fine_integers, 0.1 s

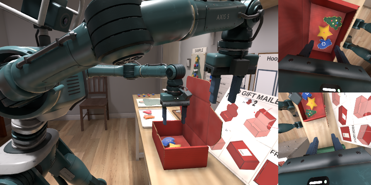R 574 -253 287, 1 16 -99, 100 -5 1, 44. L 517 -42 134, 2 0 -100, -100 4 -2, 69. Base. Camera 290 -640 398, 13 97 -22, 99 -13 -1
57369,-25283,28651,-21909,-20897,-1879,4366,51679,-4160,13381,-21731,22569,-205,6913,0,0,0

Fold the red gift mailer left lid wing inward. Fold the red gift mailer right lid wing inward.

59697,-23081,26452,-21944,-20925,-1833,4379,52027,-745,17180,-21953,22401,-780,6213,-8,14,1
